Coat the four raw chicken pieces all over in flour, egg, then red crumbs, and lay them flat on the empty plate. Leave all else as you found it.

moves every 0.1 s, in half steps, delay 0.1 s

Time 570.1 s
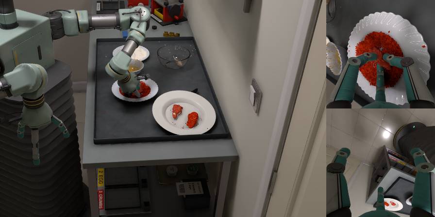C536 R410721505500600500495500600142t500418647i571541647m429541647e345678483 L477771654529581550555529421016t500515647i515491647m487491647e479697687

L499450503e498444494
L497426505e494436506
L494404521497500503500
L489400544493500504500
L483420582488500508500
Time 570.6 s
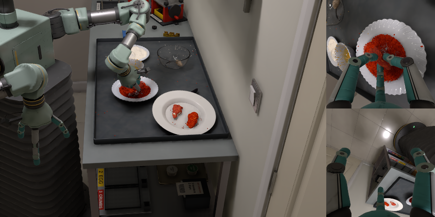C536 R410721505500600500495500600142t500418647i571541647m429541647e345678483 L477761655529582550554529421015t500515647i513492646m487491647e478687688

L477448615482500510500
L471476640479500513500
L470490649477500514500
L468496650475500515500
L469498646477500512500
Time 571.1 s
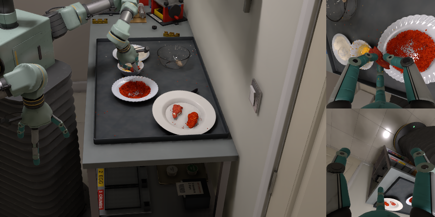C536 R410721505500600500495500600142t500418647i571541647m429541647e345678483 L473751676523589540552523418015t500515647i513492646m487491647e462684721

L471504621480500511500
L477514594484500510500
L486534558
L493554530e463526523
L495566510
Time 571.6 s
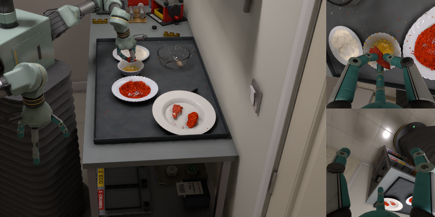C536 R410720506500600500495500600142t500418647i571541647m429541647e346678483 L468753699516595527551515415015t500515647i513492646m487491647e433702748

L497566503500500500500
L496554501498500501500
L497544503496500501500
L497534505494500502500
L499526504
